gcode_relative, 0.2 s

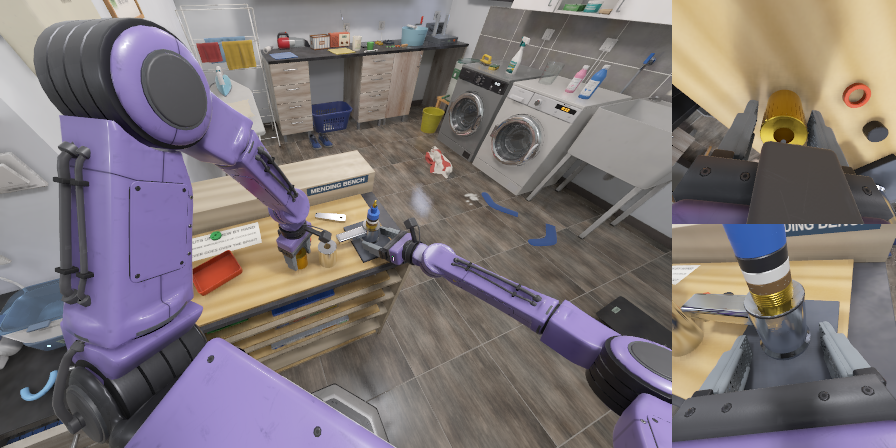R 581 117 41, 33 86 -39, 93 -35 0, 78. L 408 296 46, 0 0 -100, 100 -5 0, 58. Base. Head 26 48. Camera 116 33 611, 60 29 -74, 44 -90 0

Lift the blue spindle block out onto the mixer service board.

T2 G91 G1 X0.1 Y-0.1 Z15.5 A0.1 B-0.2 C-0.3 S58.5
